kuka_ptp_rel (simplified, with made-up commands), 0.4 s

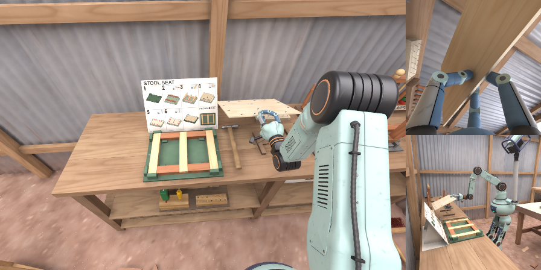R joints 18 48 118 -20 -84 6, 631 -122 1032, 100 3 4, -4 -4 100, 2, tips 0 -10 142, 5 7 142, -5 7 142. Torso joints 313. Base. Head -5 48. Camera 48 203 1563, 67 -6 -74, -9 -100 0

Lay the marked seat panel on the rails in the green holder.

PTP_REL {A1 -8.74, A2 -0.23, A3 1.23, A4 8.84, A5 -0.78, A6 -1.49}
GRIP(21.0)
